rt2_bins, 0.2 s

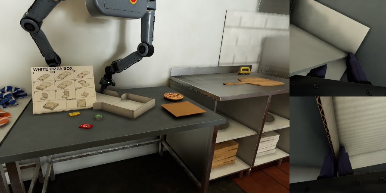R 373 -42 19, 34 24 -91, -43 90 8, 10. L 328 356 33, -22 25 -94, 97 3 -22, 41. Base. Camera -1005 526 461, 76 -57 -31, -59 -81 2

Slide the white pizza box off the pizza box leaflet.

0 128 128 128 128 128 128 254 128 128 128 128 128 128 146 128 128 128
